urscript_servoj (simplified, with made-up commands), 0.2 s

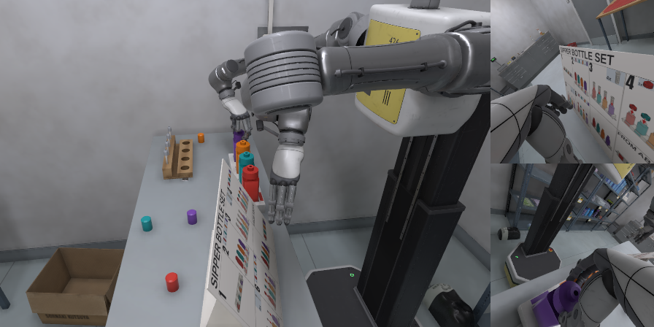R joints 18 70 -28 109 107 -86 -90, 434 -398 151, 0 0 -100, -50 87 0, 47, tips 13 18 134, 26 81 136, 7 81 135, -10 43 71. L joints 89 34 -103 120 -105 99 -5, 414 138 209, 0 0 -100, -35 -94 0, 104, tips 9 10 133, 25 -112 135, 6 -113 135, -11 -113 131. Torso joints 857. Base. Camera 594 745 696, -13 -85 -51, -99 15 1
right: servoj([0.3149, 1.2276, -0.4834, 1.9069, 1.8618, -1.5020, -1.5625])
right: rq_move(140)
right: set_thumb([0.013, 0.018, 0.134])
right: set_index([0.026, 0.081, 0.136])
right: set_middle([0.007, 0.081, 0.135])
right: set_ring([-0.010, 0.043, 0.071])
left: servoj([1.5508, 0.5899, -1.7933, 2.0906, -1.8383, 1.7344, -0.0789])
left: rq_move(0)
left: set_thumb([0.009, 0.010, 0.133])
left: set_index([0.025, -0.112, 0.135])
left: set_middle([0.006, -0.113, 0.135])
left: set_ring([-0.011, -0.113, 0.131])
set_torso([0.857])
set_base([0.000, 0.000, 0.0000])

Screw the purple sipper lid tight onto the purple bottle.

right: servoj([0.3085, 1.2297, -0.4786, 1.9084, 1.8627, -1.4900, -1.5472])
right: rq_move(175)
right: set_thumb([0.014, 0.025, 0.133])
right: set_index([0.026, 0.078, 0.136])
right: set_middle([0.007, 0.079, 0.135])
right: set_ring([-0.010, 0.044, 0.071])
left: servoj([1.5508, 0.5903, -1.7934, 2.0899, -1.8383, 1.7340, -0.0798])
set_base([0.000, 0.000, 0.0001])
